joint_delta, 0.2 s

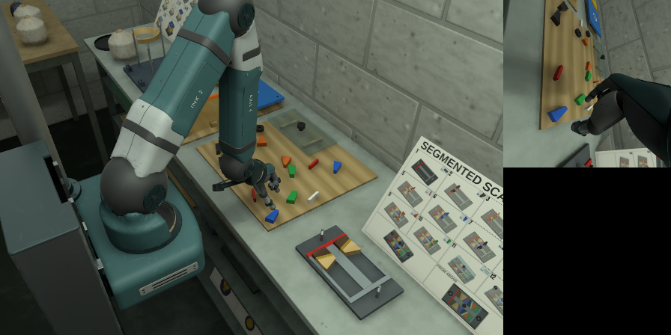R joints -18 41 144 -48 -34, 433 118 89, 28 -27 -92, 70 71 1, 33, tips 15 14 125, 15 80 126, 6 43 74. Torso joints 789. Base. Camera -55 -600 939, 38 65 -65, 86 -52 -2

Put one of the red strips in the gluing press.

R405526469495466499t500500500i500500500m500500500 B500500500
